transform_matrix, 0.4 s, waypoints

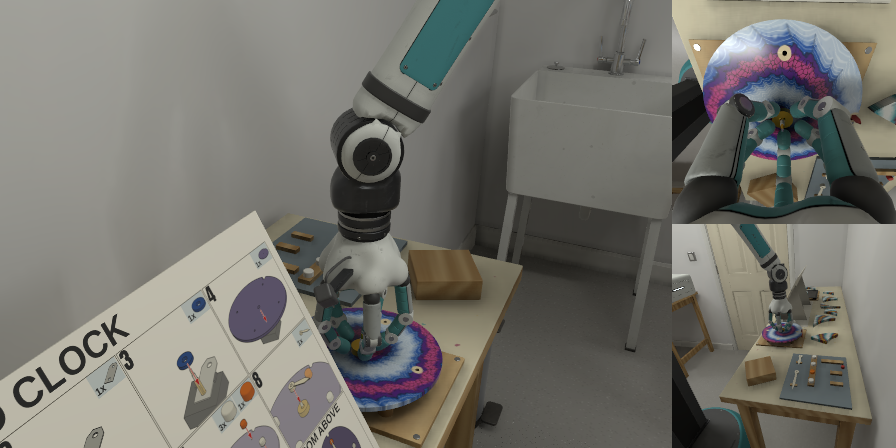R 486 331 56, 0 0 -100, 65 -76 0, 28, tips 0 -22 146, 22 -4 146, 13 18 146, -13 18 146, -19 -6 145. Base. Camera 193 906 524, 45 -78 -43, -86 -50 1
matrix: 0.761 0.649 -0.003 0.486 0.649 -0.761 -0.001 0.331 -0.003 -0.001 -1.000 0.056; gripper: 0.028; thumb: 0.000 -0.022 0.146; index: 0.022 -0.004 0.146; middle: 0.013 0.018 0.146; ring: -0.013 0.018 0.146; little: -0.019 -0.006 0.145
base: 0.000 0.000 0.000

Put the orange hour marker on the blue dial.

matrix: 0.758 0.653 -0.001 0.485 0.653 -0.758 -0.001 0.331 -0.001 0.000 -1.000 0.053; gripper: 0.033; thumb: 0.000 -0.026 0.147; index: 0.023 -0.007 0.147; middle: 0.014 0.020 0.147; ring: -0.015 0.020 0.147; little: -0.024 -0.008 0.147
